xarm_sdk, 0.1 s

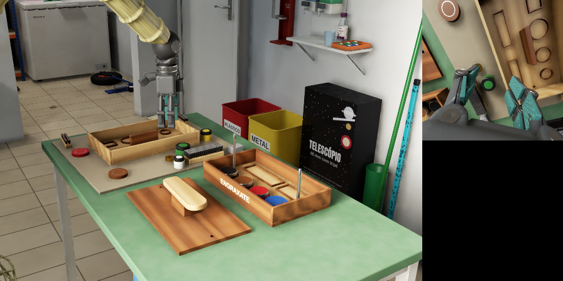R 761 -166 126, -1 -2 -100, 47 88 -2, 64. Camera 291 -1533 633, 38 85 -37, 91 -41 0
arm.set_servo_cartesian([761.0, -166.2, 126.5, -179.0, -0.1, 152.1])
arm.set_gripper_position(486)

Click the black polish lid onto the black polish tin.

arm.set_servo_cartesian([747.1, -114.9, 122.2, -179.3, -0.4, 147.2])
